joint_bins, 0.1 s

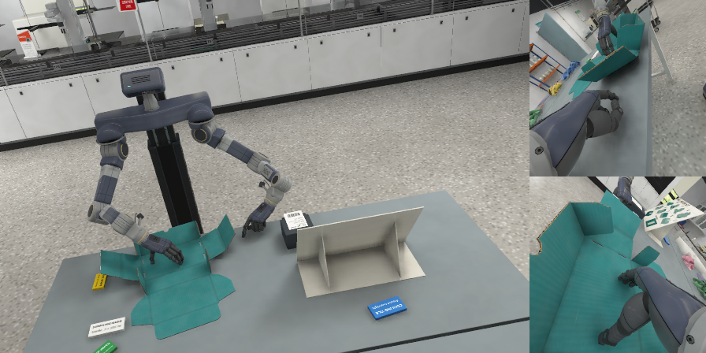R joints 22 54 -52 66 69 -76 -51, 568 -62 814, 4 3 -100, 26 96 3, 96, tips 15 -14 121, 21 106 124, 4 107 125, -12 107 121, -28 104 102. L joints 61 54 -61 63 90 -84 -77, 514 324 797, 6 -15 -99, -39 91 -17, 0, tips 33 -78 94, 28 -110 122, 5 -40 64, -10 -38 59, -22 -38 55. Torso joints 504. Base. Camera 2021 159 1932, -86 13 -50, 23 96 -14

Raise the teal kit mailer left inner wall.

128 128 128 128 128 128 128 241 128 128 128 128 128 128 128 128 128 128 128 128 128 128 128 128 127 128 130 127 129 130 0 128 128 128 128 128 128 128 128 128 128 128 128 128 128 128 128 128 128 128
